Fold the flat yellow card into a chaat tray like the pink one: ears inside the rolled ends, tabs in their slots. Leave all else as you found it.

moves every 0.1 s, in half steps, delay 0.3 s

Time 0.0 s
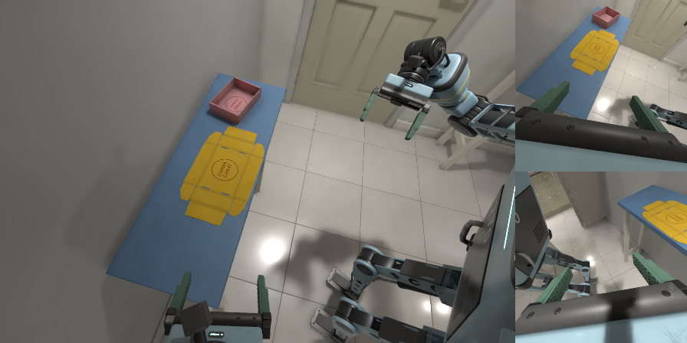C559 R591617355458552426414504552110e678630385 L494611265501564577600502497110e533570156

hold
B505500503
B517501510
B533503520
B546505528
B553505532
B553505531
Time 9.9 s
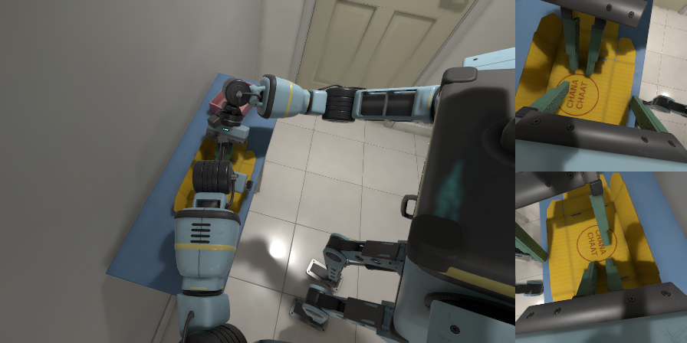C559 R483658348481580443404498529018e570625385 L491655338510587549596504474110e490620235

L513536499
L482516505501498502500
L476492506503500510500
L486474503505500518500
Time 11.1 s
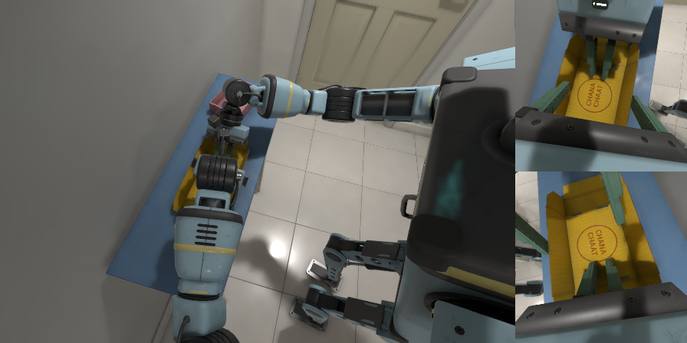C559 R483658348480580443405498530018e570625385 L484647339494584554595522476110e488617234

L474502503
L488498502
hold
hold
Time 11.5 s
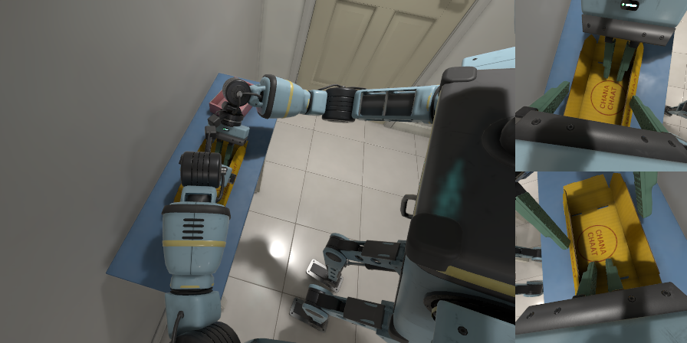C559 R483658348481579442405498530018e570625385 L477647340494584553595522476110e487615236

L488510502497500486500
L480518504493500474500
L482520505492500470500
L493516499493500472500
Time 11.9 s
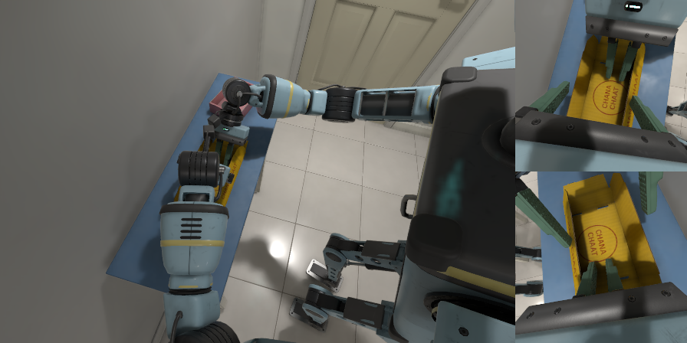C559 R483658348480579443405498530018e570625385 L476647340494585553595521476110e487615236

L504508486496498484500
L514502467
L516500446499500503500
R504540500 L510502431497502502500
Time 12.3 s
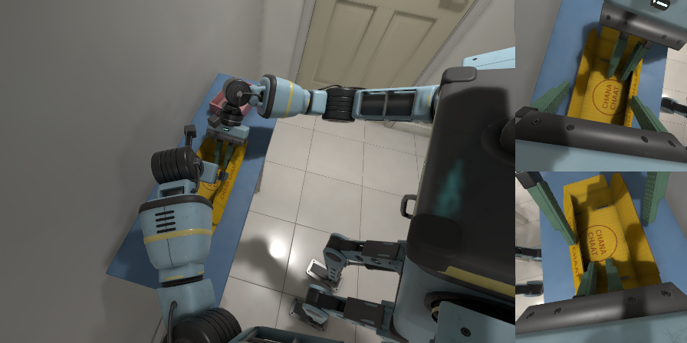C559 R483658348481579442405498530018e570625385 L474650340513586549597500475110e487614240

R504536500 L496504422494500501500
R504532500 L484506422494500501500
R505526502 L480510431
R505518502 L484514447
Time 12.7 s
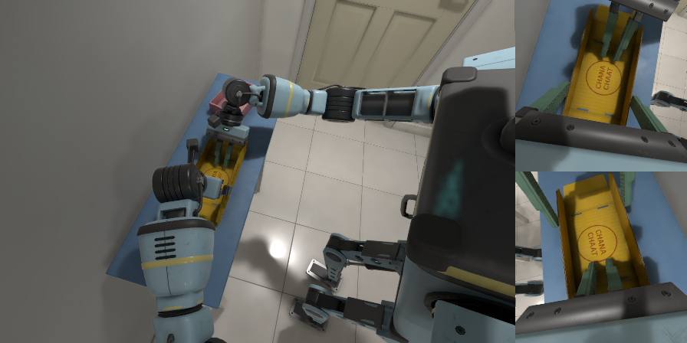C559 R483658348481580442404499529018e570625385 L477649328512587547597500476110e487615230

R505500502 L492510473
R504482503 L496504493
R501476502e496494497
R499484498
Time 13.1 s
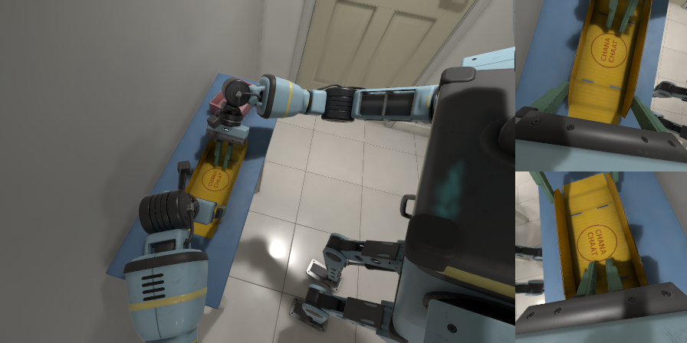C559 R484658348482580443404499529018e570625385 L474651314511588546597500476110e488614217

R501496497
hold
hold
hold
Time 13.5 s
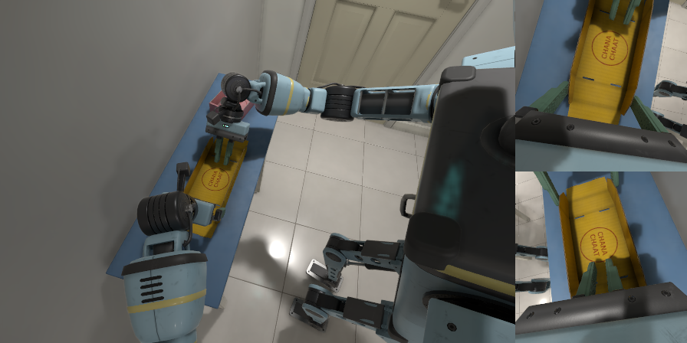C559 R484654348483581444404500529018e569624385 L473651314511588545597500476110e488614216

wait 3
R502504499
L502502499
R500502500
hold
hold
R500470512500498500540
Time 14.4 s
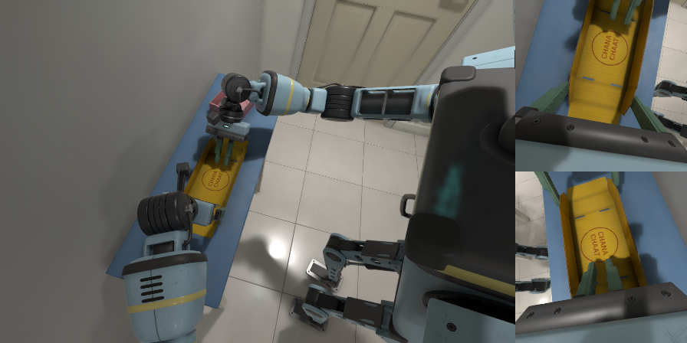C559 R484654348483581444404500529018e569624385 L473651314511588545597500476110e488614216

R501444522500496500540
R501450518500496500540
R500476504500498500540
R500492500500500500540
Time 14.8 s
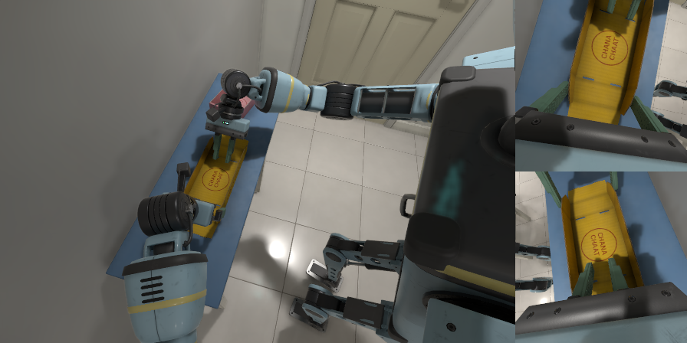C559 R484650350483581444404500528035e569623386 L474651314511588545597500476110e488614216

R500500500500500500530
R500506500
R500508500
R500508500
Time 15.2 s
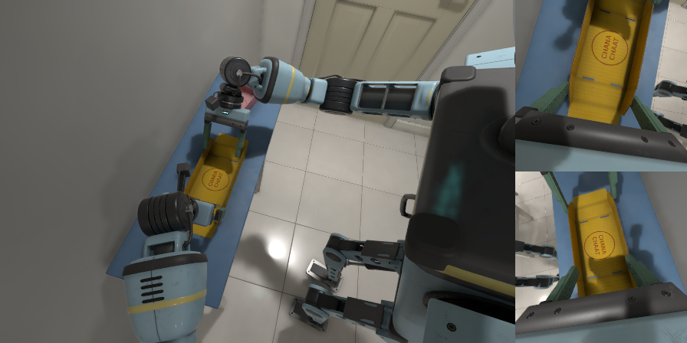C559 R484645352484581444404500527092e568619388 L474651314511588545597500476110e488614216

R500508500
R500512500
R500516500
R500520500
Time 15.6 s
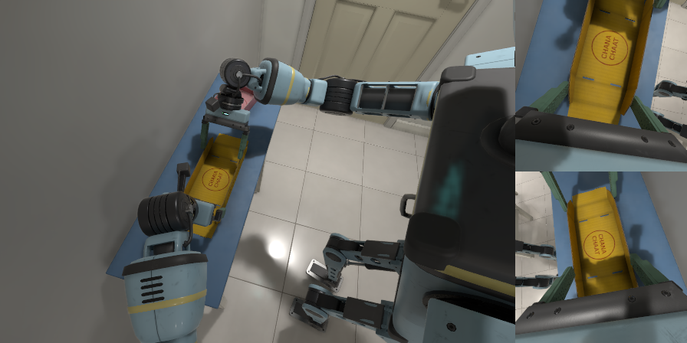C559 R484646352484581444404500527101e568619388 L474651314511588545597500476110e488614216

R500524500
R502524499 L498502501
R502524499
hold
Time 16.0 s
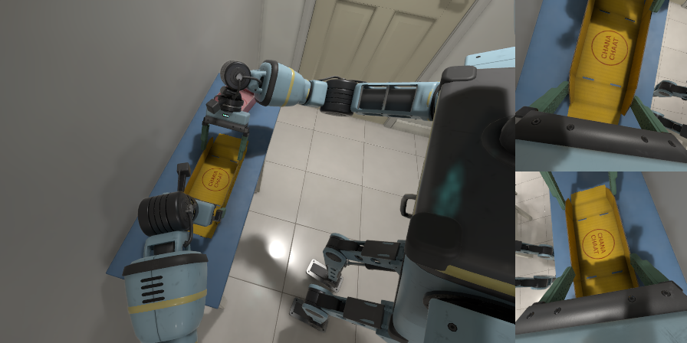C559 R484648352483581443404499527101e568620387 L474651314511588545597500476110e488614216

hold
hold
R502526499 L498504501500502500490
R503528498 L497506504500504500490
L499508507500504500490
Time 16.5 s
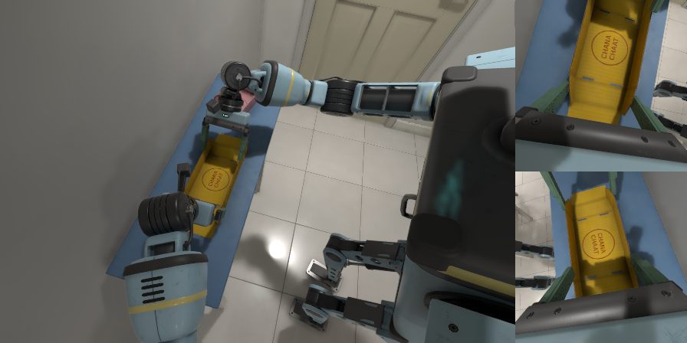C559 R484648352483580443404499527101e568620387 L474652314511588546597500476110e488614216

R502528499 L500510512500502500477
L505510525
L508508535
L509502541
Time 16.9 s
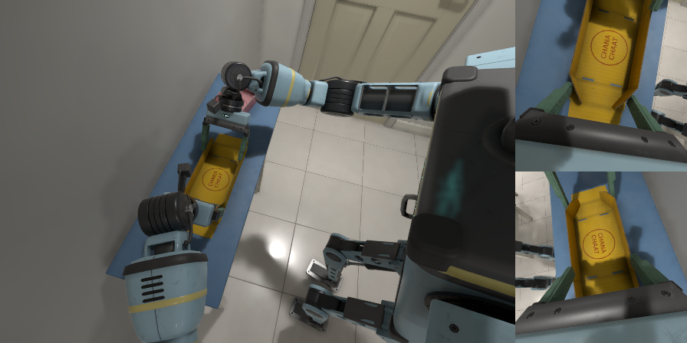C559 R484648352483580443404499527100e568620387 L474652315512588546596501474093e488614216

L509500545
L507500542
L506500531
L503500517
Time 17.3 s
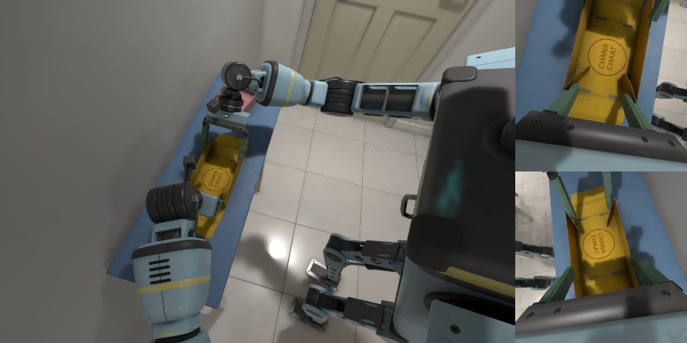C559 R484648352483580443404499527101e568620387 L476653321512588545596500474077e488615222

L499502507
L499502503
hold
hold
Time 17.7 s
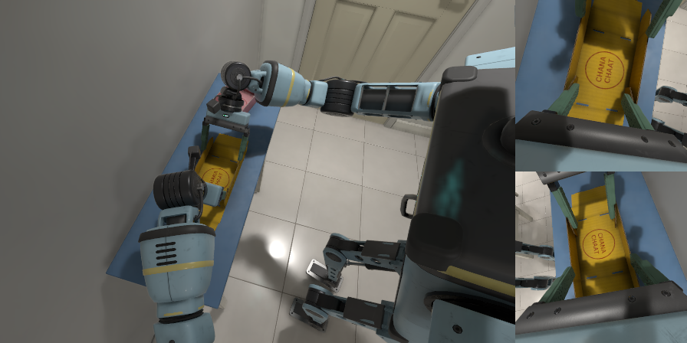C559 R484648352483580443404499527101e568620387 L477653327512588545596500474077e488616228

hold
L497502502
L495502503
hold
hold
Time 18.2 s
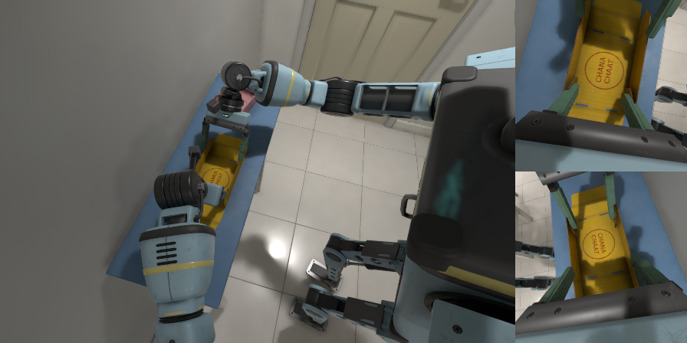C559 R484648352483580443404499527101e568620387 L477653327512588546596500474077e488616228

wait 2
R502530499 L494502494497500499494
R502532499 L493500483494500501500
L487498464486500503500
L483498448478500505500
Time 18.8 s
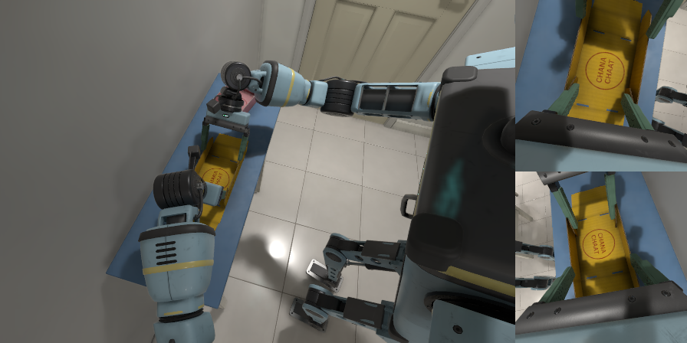C559 R484648352483580443404499527101e568620387 L477653327512588545596500474077e488616228

L476500431472500507500
L471502418468502509500
L471506411467504507500
L476514408467508502500
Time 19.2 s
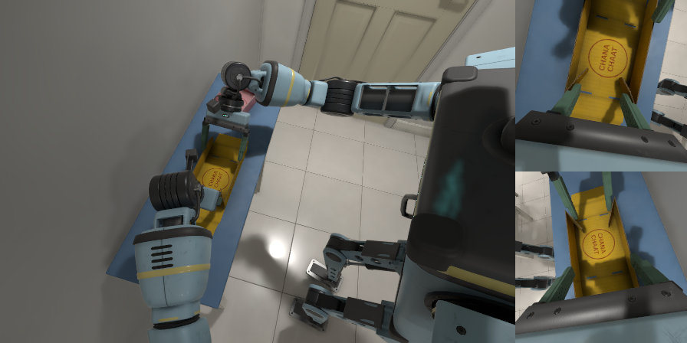C559 R484648352483580442404499527101e568620387 L475653320510593537596500474071e487613225

L475514422467510502500
L472516442468510504500
L480522472481506503500
L492526493494502501500
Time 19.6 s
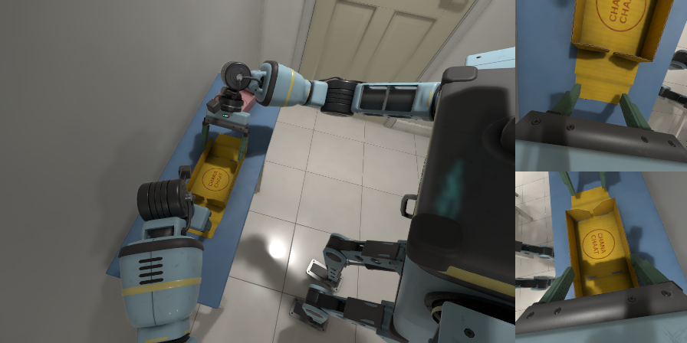C559 R484648352483580442404499527101e568620387 L469654301506599514596498471071e485608219

L498520501
hold
hold
hold
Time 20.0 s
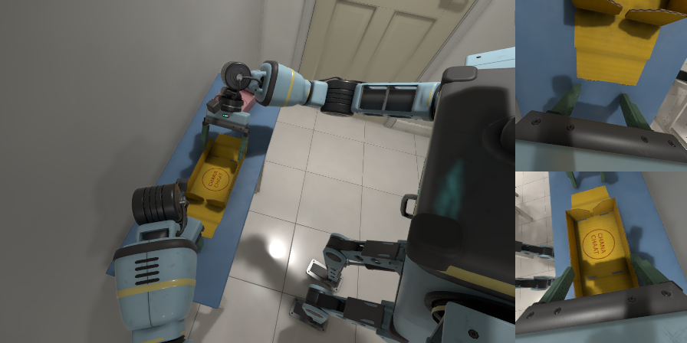C559 R484648352483580442404499527101e568620387 L466658293504600499594496467070e485606220

L504506516
L509504529500498500500
L508502527503500510500
L501498511507500521500
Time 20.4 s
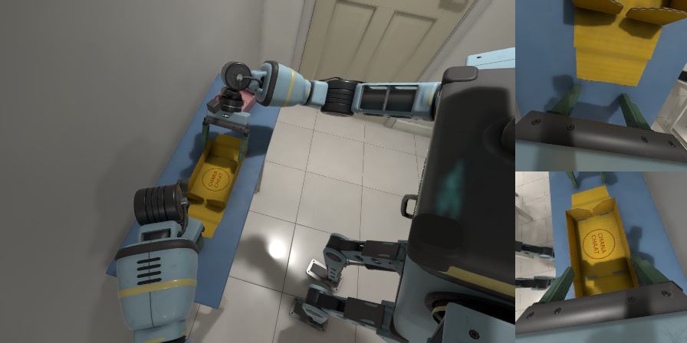C559 R484648352483580442404499527101e568620387 L466658293503600499594497467070e485607219

L504492507511492524500
L504490507509482520500
L503486510505478509500
L503480519502474499500
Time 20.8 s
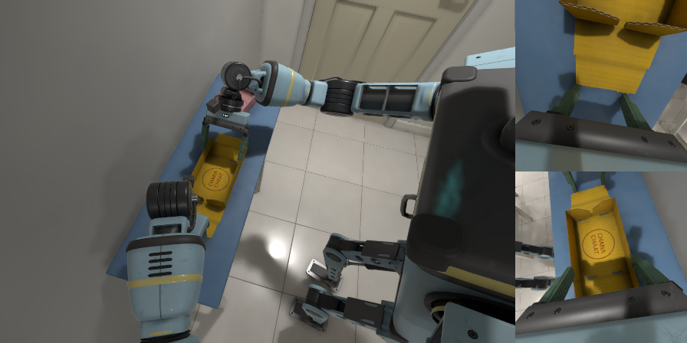C559 R484648352483580443404499527101e568620387 L467658296494600500595505468071e485607220

L505476525503470496500
R502532495 L506480531504466495500
L507496537506466494500
L508512544506464494500
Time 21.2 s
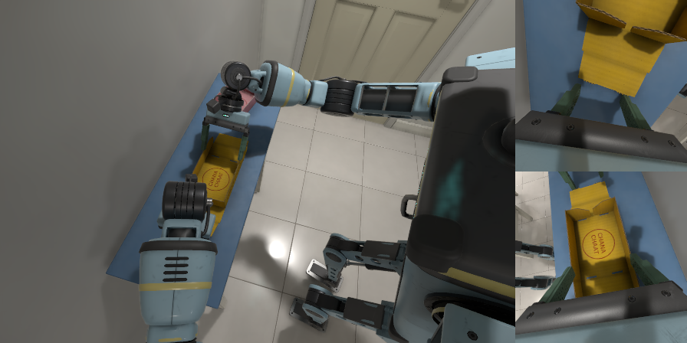C559 R484648352483580443404499527101e568620387 L467655295485599500598514483071e485607219

L503512535510464497500
L497488515513464499500
L501472511514466501500
L505472518513468502500
